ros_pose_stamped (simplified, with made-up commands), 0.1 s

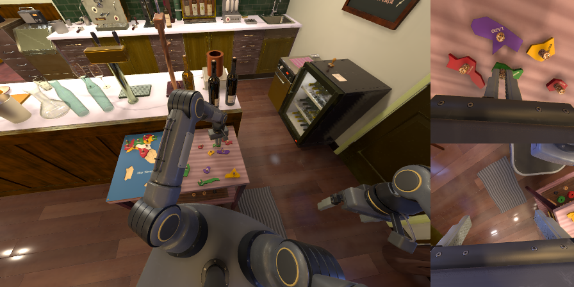R 236 -330 287, 0 0 -100, 0 100 0, 110. L 569 154 28, 0 0 -100, -57 82 0, 10. Base. Camera 43 20 766, 56 16 -81, 28 -96 0
right_pose: {position: {x: 0.2359, y: -0.3305, z: 0.2869}, orientation: {x: 0.000, y: -1.000, z: 0.000, w: 0.001}}
right_gripper: {position: 0.1100}
left_pose: {position: {x: 0.5691, y: 0.1535, z: 0.0276}, orientation: {x: 0.300, y: -0.954, z: 0.000, w: 0.002}}
left_gripper: {position: 0.0101}
base: {forward: 0.0000, left: 0.0000, turn_left: 0.000}

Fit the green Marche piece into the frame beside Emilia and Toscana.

right_pose: {position: {x: 0.2359, y: -0.3305, z: 0.2869}, orientation: {x: 0.000, y: -1.000, z: 0.001, w: 0.001}}
left_pose: {position: {x: 0.5694, y: 0.1536, z: 0.0309}, orientation: {x: 0.300, y: -0.954, z: 0.001, w: 0.001}}
left_gripper: {position: 0.0069}
